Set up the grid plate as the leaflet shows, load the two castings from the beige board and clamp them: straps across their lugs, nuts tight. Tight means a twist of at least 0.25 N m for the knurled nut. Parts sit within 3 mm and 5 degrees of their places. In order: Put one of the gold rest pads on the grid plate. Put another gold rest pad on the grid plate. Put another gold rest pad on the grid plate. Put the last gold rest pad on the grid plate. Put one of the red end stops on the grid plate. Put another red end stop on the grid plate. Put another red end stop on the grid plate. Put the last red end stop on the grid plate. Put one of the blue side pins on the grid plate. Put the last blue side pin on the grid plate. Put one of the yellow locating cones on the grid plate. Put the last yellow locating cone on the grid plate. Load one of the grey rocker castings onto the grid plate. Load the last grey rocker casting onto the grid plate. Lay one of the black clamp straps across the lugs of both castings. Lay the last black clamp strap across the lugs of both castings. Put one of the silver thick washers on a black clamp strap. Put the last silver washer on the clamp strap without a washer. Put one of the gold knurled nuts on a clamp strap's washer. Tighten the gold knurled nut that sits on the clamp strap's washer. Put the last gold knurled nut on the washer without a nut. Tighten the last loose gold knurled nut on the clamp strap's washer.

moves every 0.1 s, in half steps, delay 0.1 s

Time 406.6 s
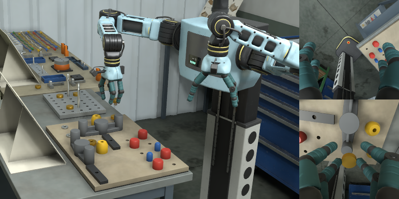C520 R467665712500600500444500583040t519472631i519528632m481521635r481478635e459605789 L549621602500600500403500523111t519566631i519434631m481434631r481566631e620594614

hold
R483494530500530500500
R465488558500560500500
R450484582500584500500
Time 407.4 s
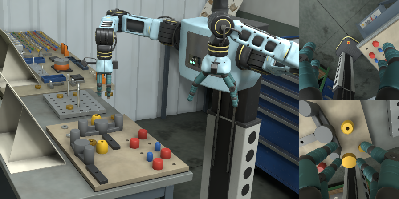C520 R457662730500600499503501600039t519472631i519528632m481521635r481478635e468608806 L549621603500600500403500523111t519566631i519434631m481434631r481566631e620594614

R451480599503600500500
R454480599501600499500
R454482602500600500500
R458482603501600501500
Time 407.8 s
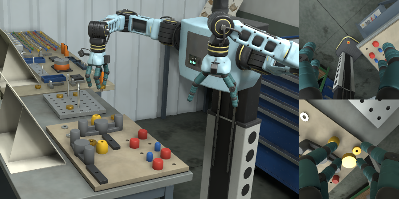C520 R449659745501600499554500584039t519472631i519528632m481521635r481478635e477610817 L549621603500600500403500523111t519566631i519434631m481434631r481566631e620594614

R459482605501600501500
R462480604503600500500e555514541
R462482604503600500500e549518532
R464494606501600499500
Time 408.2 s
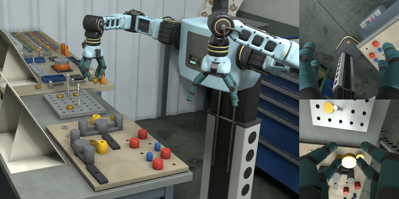C520 R443656761500600500589500545039t519472631i519528632m481521635r481478635e486612824 L549621603500600500403500523111t519566631i519434631m481434631r481566631e620594614

R465510604500596500500
R470542590500586500500
R477570571501570501500
R486594544503550500500
